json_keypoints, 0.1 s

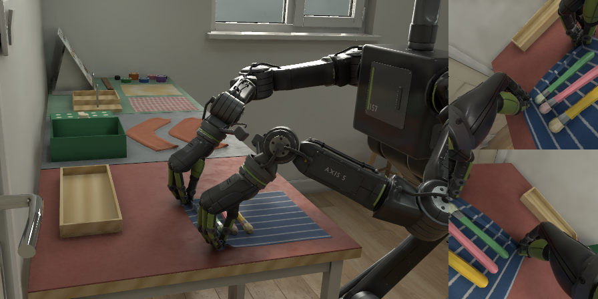R 616 19 16, -2 -1 -100, 99 17 -2, 0, tips 15 43 126, 22 54 127, 3 52 126, -12 47 122, -27 49 109. L 603 215 16, 1 -1 -100, -98 18 -1, 0, tips 14 -39 125, 22 -52 126, 4 -53 126, -13 -49 122, -28 -54 109. Base. Camera 874 1030 476, -31 -90 -31, -95 31 4
{"right": {"points": [617.6, 21.0, 135.8, 605.8, 17.6, 16.0, 625.6, 21.0, 15.6], "thumb": [14.9, 42.8, 125.6], "index": [21.6, 54.1, 126.5], "middle": [3.4, 52.2, 126.1], "ring": [-12.5, 46.8, 121.8], "little": [-27.1, 48.9, 109.1]}, "left": {"points": [602.3, 216.6, 135.6, 593.4, 216.9, 15.5, 613.0, 213.3, 15.7], "thumb": [14.2, -38.6, 125.3], "index": [21.8, -51.7, 126.1], "middle": [3.9, -52.7, 125.9], "ring": [-12.5, -48.7, 122.2], "little": [-27.7, -54.1, 109.1]}, "base": [0.0, 0.0, 0.000]}

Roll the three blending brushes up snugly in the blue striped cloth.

{"right": {"points": [618.0, 20.3, 129.6, 605.2, 16.2, 9.9, 624.9, 19.5, 9.4], "thumb": [16.7, 62.8, 118.9], "index": [20.3, 43.1, 122.4], "middle": [4.1, 46.1, 123.0], "little": [-27.0, 48.8, 109.1]}, "left": {"points": [600.4, 216.5, 129.2, 590.7, 216.9, 9.2, 610.4, 213.3, 9.2], "thumb": [15.1, -44.6, 124.5], "index": [21.4, -47.2, 124.7], "middle": [3.9, -48.7, 124.9], "ring": [-12.5, -47.4, 122.0], "little": [-27.7, -49.6, 109.1]}, "base": [-0.1, 0.2, 0.000]}
